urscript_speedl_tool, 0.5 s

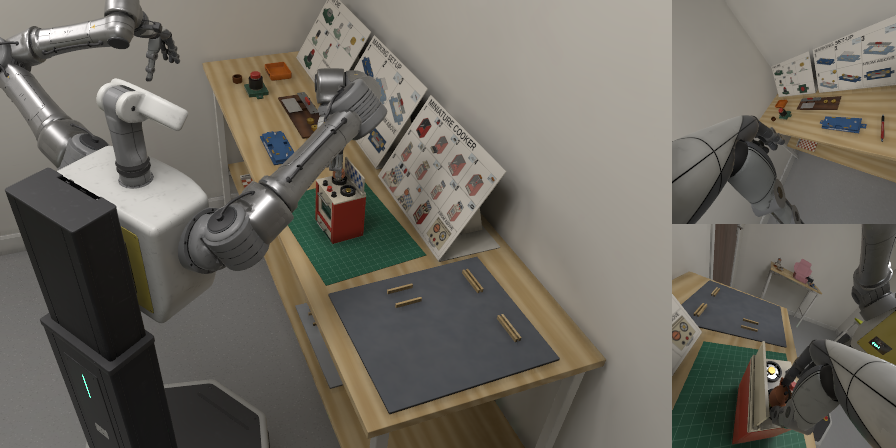R 38 970 1430, 12 99 2, -8 3 -100, 16, tips 15 29 134, 16 75 136, 7 48 71, -11 46 63. L -446 769 1609, 0 100 0, -30 0 -95, 104, tips 9 10 133, 25 -112 135, 6 -113 135, -11 -113 131. Base. Camera 1148, 2 63 78, 100 -3 0

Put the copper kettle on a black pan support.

speedl(in_tool([0.000, -0.001, 0.018, 0.00, 0.00, 0.00]), a=5) # right
rq_move(252) # right
set_thumb([0.000, 0.000, 0.000]) # right
set_index([0.000, 0.000, 0.000]) # right
set_middle([0.000, 0.000, 0.000]) # right
set_ring([0.000, 0.000, 0.000]) # right
speedl(in_tool([0.000, 0.000, 0.000, 0.00, 0.00, 0.00]), a=5) # left
rq_move(0) # left
set_thumb([0.000, 0.000, 0.000]) # left
set_index([0.000, 0.000, 0.000]) # left
set_middle([0.000, 0.000, 0.000]) # left
set_ring([0.000, 0.000, 0.000]) # left
set_base([0.000, 0.000, 0.000])
